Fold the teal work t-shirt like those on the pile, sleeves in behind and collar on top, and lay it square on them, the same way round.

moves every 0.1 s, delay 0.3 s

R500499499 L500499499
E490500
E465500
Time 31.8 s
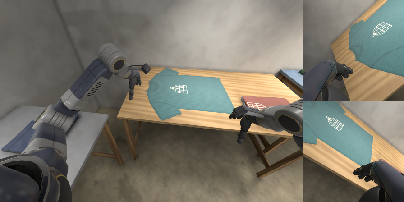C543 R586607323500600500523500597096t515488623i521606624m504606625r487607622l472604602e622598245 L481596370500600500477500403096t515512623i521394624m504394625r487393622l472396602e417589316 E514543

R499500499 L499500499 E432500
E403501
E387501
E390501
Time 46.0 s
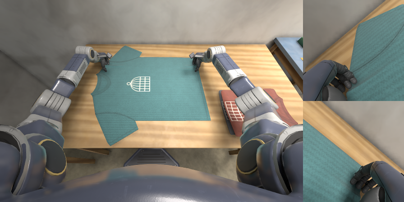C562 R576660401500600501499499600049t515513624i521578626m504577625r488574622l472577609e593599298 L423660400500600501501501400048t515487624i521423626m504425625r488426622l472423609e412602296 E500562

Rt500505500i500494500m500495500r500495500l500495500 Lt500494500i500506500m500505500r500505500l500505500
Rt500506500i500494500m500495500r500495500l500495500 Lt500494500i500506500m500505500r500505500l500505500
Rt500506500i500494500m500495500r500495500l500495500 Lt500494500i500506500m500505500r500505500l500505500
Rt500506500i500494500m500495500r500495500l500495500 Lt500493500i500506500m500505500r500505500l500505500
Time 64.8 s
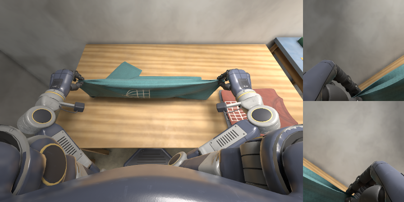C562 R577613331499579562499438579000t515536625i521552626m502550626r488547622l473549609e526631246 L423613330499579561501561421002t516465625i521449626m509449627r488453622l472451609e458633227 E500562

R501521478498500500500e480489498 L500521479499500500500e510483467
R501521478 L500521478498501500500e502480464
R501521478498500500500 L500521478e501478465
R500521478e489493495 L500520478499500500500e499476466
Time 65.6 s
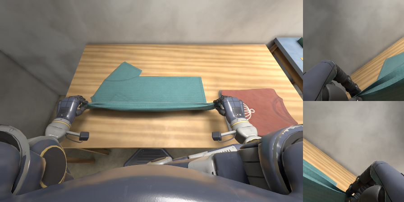C562 R578632312500581558499442581000t515536625i521552626m502550626r488547622l473549609e510621243 L424632310500582558501558418001t516465625i521449626m509449627r488453622l472451609e464616197 E500562

R501521480 L500520479499500500500e501480483
R501519480 L501520480e502483487
R501518481 L501518482e502486491
R500517484 L500517484e502490493
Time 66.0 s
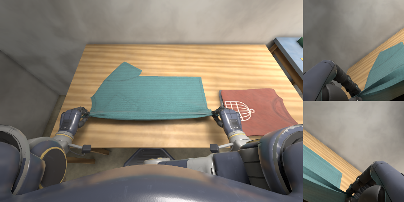C562 R578642303500582557499443582000t515536625i521552626m502550626r488547622l473549609e507619245 L424641301500583556501556417001t516465625i521449626m509449627r488453622l472451609e465606188 E500562

R500516486 L501516485e502492495
R501514487 L501514487e504494497
R501513488 L500512488e502495498
R501511490 L500510490e500496497
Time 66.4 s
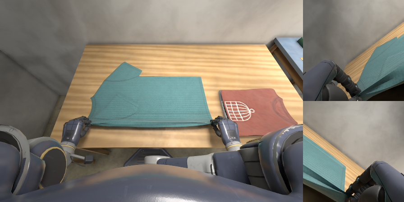C562 R578649295500582557499443582000t515536625i521552626m502550626r488547622l473549609e507619246 L424649294500583556501556417001t516465625i521449626m509449627r488453622l472451609e466601185 E500562

R500509491 L500509491e500497498
R500507493e501501496 L500508493e502498499
R500506494499500500500e501500493 L500506494
R500505496e500500492 L501504496
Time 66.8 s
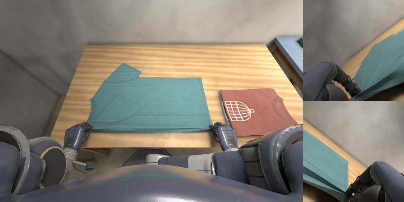C562 R578654291500582557499443582000t515536625i521552626m502550626r488547622l473549609e508620246 L424654289500583556501556417001t516465625i521449626m509449627r488453622l472451609e466599184 E500562

R500503497e500500493 L500503497
Re500500496
hold
hold
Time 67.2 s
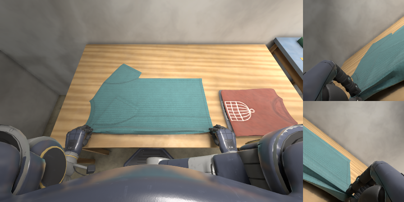C562 R578656289500583556499444583000t515536625i521552626m502550626r488547622l473549609e508620243 L424656287500583556501556417001t516465625i521449626m509449627r488453622l472451609e467599184 E500562

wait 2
R501501501 L501500501
hold
L500500501
R500500501
hold
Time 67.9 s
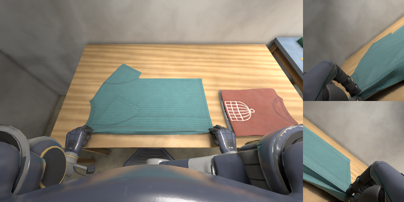C562 R578657289500583556499444583000t515536625i521552626m502550626r488547622l473549609e508620243 L424656287500583556501556417001t516465625i521449626m509449627r488453622l472451609e467599184 E500562

hold
Lt504463482
Rt503532486i498482492m502492496r499504500l499503500 Lt503468486i498516493m496509495r499497500l499497500
R500500499t501511495i500500499m501507499r499513501l497514502 L500501500t501489496i500500499m495495498r499486501l498488501
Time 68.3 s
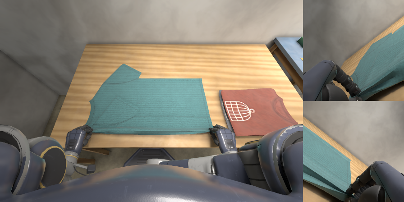C562 R578657289500583556499444583000t515536625i521552626m502550626r488547622l473549609e508620243 L424656288500583556501556417001t516465625i521449626m509449627r488453622l472451609e467600184 E500562

Rt499489500i500519500m501521500r499523501l498521501 Lt499512500i500481501m498482499r499476501l499477501
Rt499481500i500523499m501522499r500523500l500521500 Lt499519500i498479500m499482499r500476501l501476500
R501499499499500501500t499477500i499522498m501517499r501515499 L501499500499500501500t499522500i498479499m500486499r501486499
R501497499498500501500t500488500i499510499m501509499r501508499l502508499 L501497499498500501500t500510500m499490500r501493498l502492499
R500497499497500500500t500495500i499502500m500503500l501505499 L500497498497500500500i499496499m500494500l501497499
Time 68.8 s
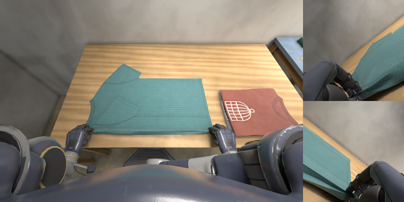C562 R578657289500583556499444583015t515533624i522562626m503564626r486565623l470566611e508620243 L424657288500583556501556417016t516469624i522439627m505437626r486434623l470433611e467600184 E500562

R500498498496500500500 L500498498496500500500t500502500m500497500
R500497498496500500500t500501500 L500497499495500500500t500499500
R500497499495500500500 L500497498495500500500t500499500e493495497
R501498499495500500500 L500497498495501500500e496497498
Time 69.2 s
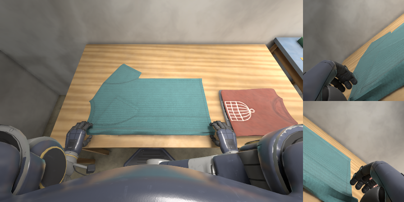C562 R578656288499585553500447585045t515516624i521577625m504576625r487576622l472578610e508620242 L424656287499585553501553415045t515484624i521424625m504424626r487424621l472422609e465598183 E500562

R501497498495500500500 L499498498495500500500
R501496498495500500500 L499497499495500500500e493496497
R501496499495500500500 L498496499495500500500e494497497
R502495499495500500500 L497494499495500500500e493497497
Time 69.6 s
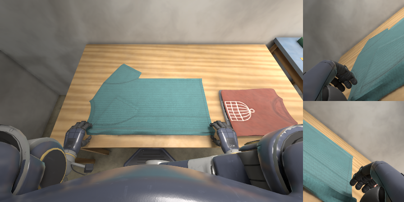C562 R578655287499588547500453588044t515517624i521576625m504576625r487576622l472578609e507619242 L424655286500589546500546411044t515483624i521424625m504424625r487423621l472421609e462595181 E500562

R503493499495500500500 L497492500495500500500e492497497
R503489501494500500500 L498489501494500500500e493499499
R503485504494500500500 L498485503494500500500e496504501
R502480506494500500500 L497479507494500500500e497511505
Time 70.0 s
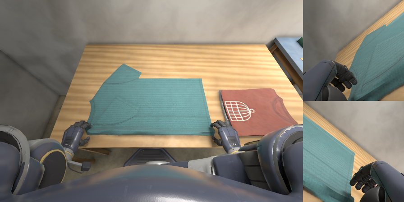C562 R579653287499592540500460592044t515517624i521576625m504576625r487576622l472578609e508620241 L423653285500592539500539408044t515483624i521424625m504424625r487423621l472421609e459594179 E500562

R502476509494500500500 L497475510494500500500e496518510
R503476512494500500500 L497476512494500500500e494526515
R503478513495500500500 L497478513494500500500e491532520
R501482512496500500500 L498482511495499500500e488527519
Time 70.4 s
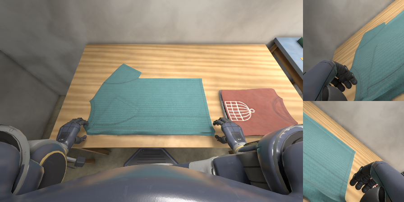C562 R580645288499595531500469595044t515517624i521576625m504576625r487576622l472578609e512622239 L421645287500595531500531405044t515483624i521424625m504424625r487423621l472421609e457598182 E500562

R500487510496500500500 L499488509496499500500
R500493505 L500494505
hold
hold
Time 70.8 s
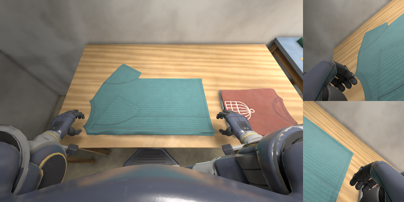C562 R580637293500597523500477597044t515517624i521576625m504576625r487576622l472578609e520627238 L420637292500597523501523403044t515483624i521424625m504424625r487423621l472421609e452610189 E500562

hold
R501500501t500505500i500495500m500495500r500495500l501496500 L501499502t500495500i500504500m500505500r500504500l500505500
R501500504 L502498506
R500500507499500500500t500505500i500495500m500495500r500494500l500496500 L503498510t500495500i500504500m500505500r500504500l500505500
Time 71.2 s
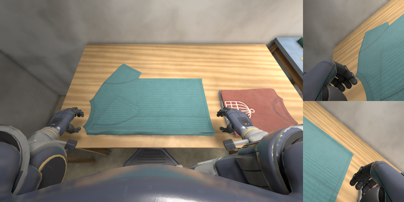C562 R580635294499598522500478598044t515517624i521576625m504576625r487576622l472578609e521628238 L420636293500598522501522402044t515483624i521424625m504424625r487423621l472421609e451611190 E500562

R499500509t500504500i500496500m500496500l500496500 L504497512499500500500t500496500i500504500m500504500r500504500l500504500
R499500511499500500500t500501500i501500500m501500500 L505497516i500501500m500501500r500504500
R500500513t500506499i500497500m500498500 L505496520499500500500t501487497i500506499m500503499
R500500516499500499500t500502500i500499500m500499500l500499500 L506496524498501500500t500497499i500501500m500501500
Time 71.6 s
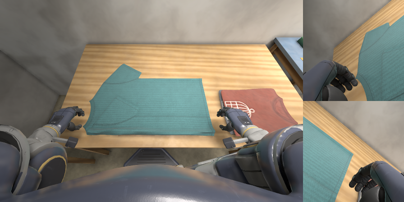C562 R580636296499598521500479598033t515522624i521570625m504570625r487570622l472574609e523628237 L421635296500598522501522402034t515478624i521429625m504429625r487428621l472427609e448615194 E500562

R499500519498500499500t500505499i500497499m500498499 L508496528t500492498i500505499m500504499
R499500522498500500500t500498500i500500501m499500500 L509496532499500500500t499505502i500499501m500500501
R500500524498500500500t500499500i500501500m500500501 L509496534498500500500
R500500525t500498501m500500501 L510497536498500500500
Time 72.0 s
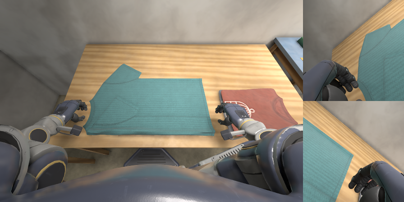C562 R580636303500598519499481598027t515526624i521568625m504568625r487569622l473571609e528630236 L423634306500598519500519402023t516470623i521432625m504432625r488431621l472429609e443626208 E500562

R499499525499500500500 L511497536498500500500m500499500
R499499524498500500500 L511497536498500500500t500501500
R499500524498500500500 L511498536498500500500
R499500525498500500500 L511498536498500501500
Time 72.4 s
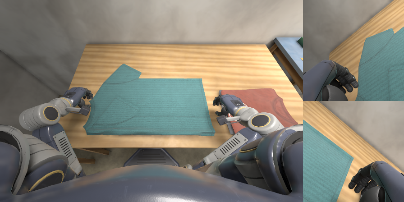C562 R579636313500599516499484599028t515525624i521568625m504568626r487569622l473571609e539634237 L427632321500599516500516401027t515474625i521432626m504432626r488431621l472429609e449635236 E500562

R499499525498500500500 L511497536499500501500
R499499524498500500500 L511498535499500500500
R499499524 L511499535498500500500
R499499525499500500500 L511499535
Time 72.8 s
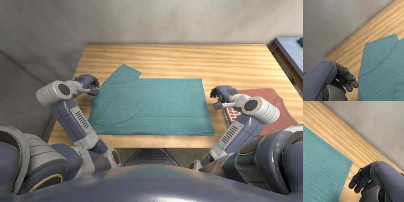C562 R579636325500599512499488599028t515525625i521568625m504568626r487569622l473571609e552636243 L432632337500599512500512401028t515474625i521432626m504431626r488431621l472429609e461634258 E500562

R500500525498500500500 L511500535499500500500
R499502524498500500500 L511502535498500500500e513485527
R499503524498500500500e523495517 L511503535498500500500
R499503525498500500500 L512505535498500500500
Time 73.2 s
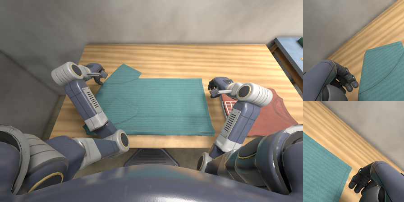C562 R578636336500600509499491600028t515525625i521568625m504568626r487569622l473571609e563635250 L437632353500600509500509400028t515475625i521432626m504431626r488431621l472429609e467629272 E500562

R500504524498500500500 L512506534498499501500
R499506524498500500500 L512507533498500501500
R499507524498500500500 L511509533498500500500
R499508524498500500500 L511511533
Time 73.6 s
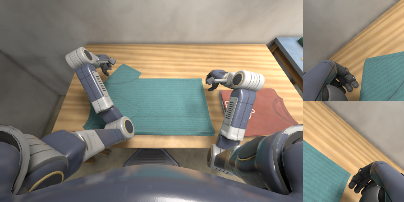C562 R578638347500600505499495600028t515525625i521569625m504568626r487569622l473571609e572633258 L442634369500600505500505400028t515475625i521432626m504431626r488431621l472429609e471622283 E500562

R499509524499500500500 L511512532499500500500
R499511522499500500500 L511514531499500500500
R499513521 L509516530
R499515518 L508519525
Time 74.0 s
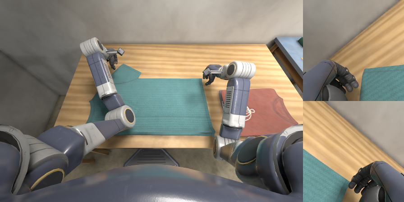C562 R578641358500600501499499600028t515525625i521569625m504568626r487569622l473571609e577630266 L447638384500600501500501400028t515475625i521432626m504431626r488431621l472429609e471615292 E500562

R499517514 L505520519
R500517510 L504520513
R500516507 L502519509
R499514504 L501516506
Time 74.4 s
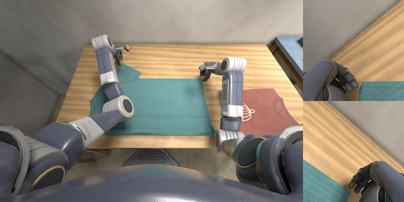C562 R578648367500600500499500600028t515525625i521569625m504568626r487569622l473571609e578628270 L452646397500600500500500400028t515475625i521432626m504431626r488431621l472429609e469611298 E500562

R499511503 L501512504
R500508502 L501509502
R500505501 L500506501500500500500
hold
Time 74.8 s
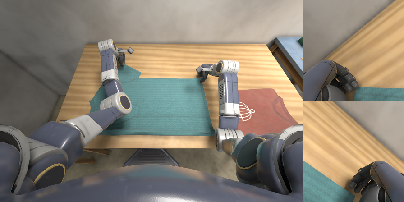C562 R577655371500600500499500600028t515525625i521569625m504568626r487569622l473571609e577628271 L453654401500600500500500400028t515475625i521432626m504431626r488431621l472429609e467610299 E500562

hold
hold
hold
hold
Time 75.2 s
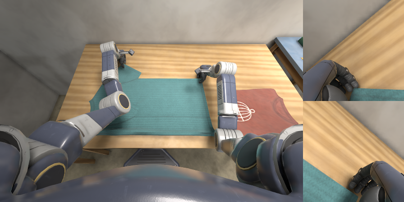C562 R578657371500600500499500600028t515525625i521569625m504568626r487569622l473571609e577628271 L453656402500600500500500400028t515475625i521432626m504431626r488431621l472429609e466609300 E500562

R499499498
R499498498 L499499498
hold
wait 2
R499501498 L499501498
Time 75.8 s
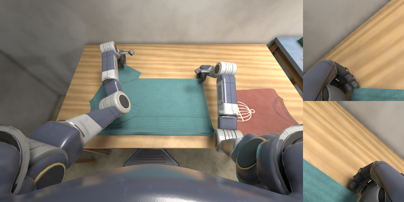C562 R577657371500600500499500600028t515525625i521569625m504568626r487569622l473571609e577628270 L453656402500600500500500400028t515475625i521432626m504431626r488431621l472429609e466610300 E500562

R499503496499500499500 L498504496
R500505495 L497506495
R500506494500500500500 L497505495
R500505495 L497502496
R500503497 L499501497
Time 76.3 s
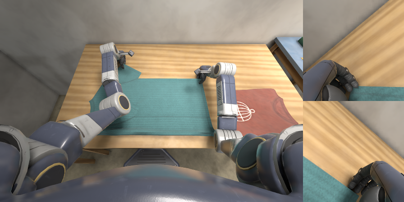C562 R577658370501600499499501600028t515525625i521569625m504568626r487569622l473571609e576629270 L452658401500600500500500400028t515475625i521432626m504431626r488431621l472429609e466611299 E500562

R499504499
R499504499 L500502499
Rt500499500
hold
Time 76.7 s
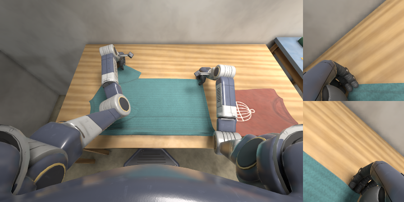C562 R578660369500600500499500600027t515526624i521569625m504568626r487569622l473571609e576629269 L452659400500600500500500400028t515474625i521432626m504431626r488431621l472429609e466612298 E500562

L500502499
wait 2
R500504499t500503500i500496500m500494499r500494500l500495500 Lt500494500i500506500m500505500r500504500l500505500
hold
Rt500504500i500496500m500495500r500494500l500495500 L500503499t500494500i500506500m500505500r500504500l500505500
Ri500496500m500496500r500494500l500494500 Lt500494500i500506500m500505500r500504500l500505500
Rt500504500i500496500m500495500r500494500l500494500 Lt500494500i500506500m500505500r500504500l500505500
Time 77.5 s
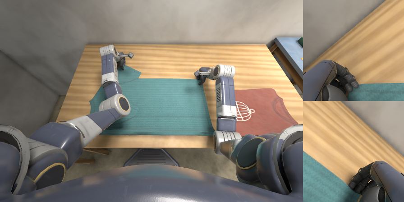C562 R578660370500600500499500600024t515526624i521566625m504565625r487566622l472568609e576629269 L452659401500600501500501400023t515472625i521435626m504434626r487433621l472432609e466612298 E500562

Rt500505500i500496500m500495500r500494500l500494500 Lt500493500i500507500m500505500r500504500l500505500
Rt500505500i500496500m500495500r500494500l500494500 Lt500492499i500507499m500505499r500504500l500505500
Rt500501500i500496500m500495500r500494500l500494500 Lt501492499i500507499m500505500r500504500l500505500
Ri500496500m500495500r500494500l500494500 Lt501492499i500506499m500505500r500504500l501505500
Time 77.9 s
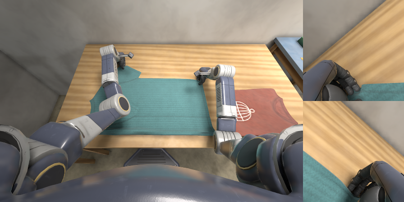C562 R578660370500600500499500600018t515528624i521562625m504559625r487558622l472561609e576629269 L452659401500600501500501400010t514466625i521442626m504440626r488438621l472438609e466611299 E500562

Ri500496500m500495500r500494499l500494500 Lt500492499i500505499m500505500r500504500l501505500
Ri500495500m500494500r500495499l501494500 Lt500497499i500506499m500505500r500504500l500505500
Ri500495500m500494500 Li500502500m500505500r500504500l500505500
Ri500495500 Lt500495498i500502499r500505500l500504500
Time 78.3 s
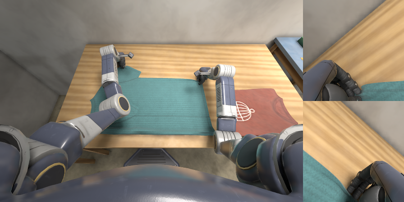C562 R578660370500600500499500600011t515528625i521557625m504553626r487551622l472553610e576629270 L452659401500600501500501400000t515462626i521447626m504446625r487443621l472445609e466611299 E500562

Ri500495499 Lt502482494i499508497m500503498r500507500
Rt500504500i500496499 Lt504469487i498515494m500506496r500505500
Rt501517496i499494497m501496497 Lt505460479i498519490m501508494
Rt503529490i499488495m501493496 Lt506460480
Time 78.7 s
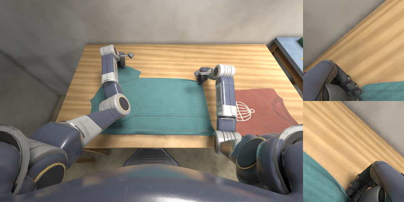C562 R578660370500600500499500600006t515528625i521551626m504547626r487547621l473549610e576629269 L452659401500600501500501400000t514463625i521450626m504450626r487449621l472451609e466611299 E500562

Rt504536484i498484492m501491495 Li501521490m501509495
Rm501490494 L500503499499500499500
Rt504534484i496484492
Rt504533484i497483491 Lt506466481
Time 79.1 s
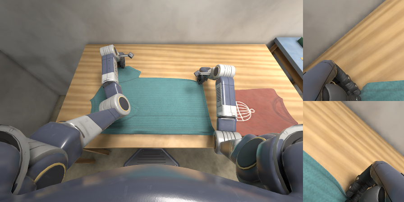C562 R578660370500600500499500600000t515533624i523548625m504547625r487547621l473548610e576629269 L452659401500600501500501400000t515459625i521448626m505449625r487453621l472451609e466611299 E500562

R499505499i497482491
Rm502492495
R500504499 L500504499
Rt504533484m501491495
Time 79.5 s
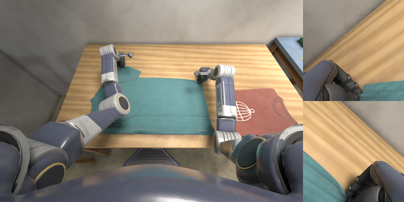C562 R578660370500600500499500600000t515536624i521548625m503546625r487547621l473548610e576629269 L452659401501600500500500400000t513455624i522447626m505451624r487453621l472451609e466611299 E500562

Rt504533484
R499505499
hold
Rm500490494
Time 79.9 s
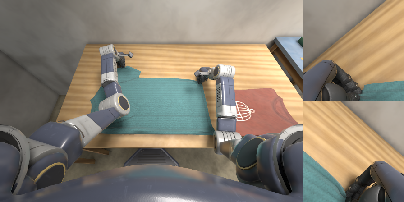C562 R578660370500600500499500600000t515536624i521548625m505547625r487547621l473548610e576629269 L452659401501600500500500400000t514455624i522448626m505451624r487453621l472451609e466611299 E500562

hold
hold
R500504498 L500503498
L500501497499499501500
R500503498 L500499496
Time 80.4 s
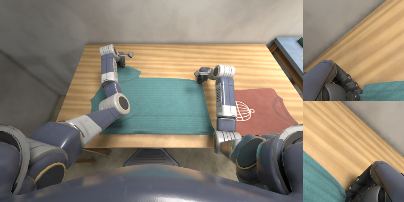C562 R577660370500600500499500600000t515536624i521548625m504546625r487547621l473548610e576629269 L452659401501600500500500400000t514455624i522448626m505451624r487453621l472451609e466611299 E500562

R500501497500500500500 L500496494500500501500
R500500496 L500491493
R499498496501500500500 L500487492501500500500
R499496495 L500484490502500500500
